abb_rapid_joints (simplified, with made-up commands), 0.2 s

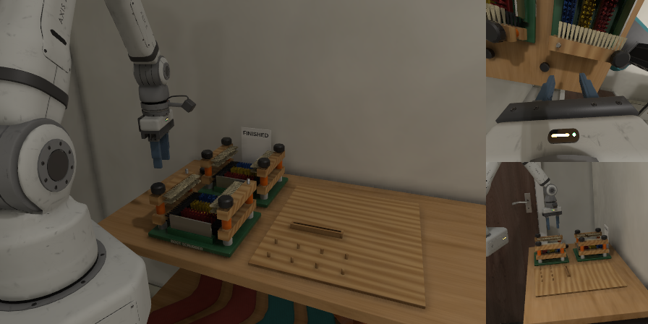R joints -34 27 120 0 33 88, 432 256 152, 0 0 -100, -81 -59 0, 48. Torso joints 535. Camera -41 -498 491, 66 65 -38, 69 -72 -2
MoveAbsJ [-34.4,27.2,119.5,0.3,33.2,87.8], v10, fine, tool0;
g_MoveTo 48.3;
Set_torso [535.4];

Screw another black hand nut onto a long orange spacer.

MoveAbsJ [-35.8,35.1,111.8,-0.2,32.7,73.3], v300, fine, tool0;
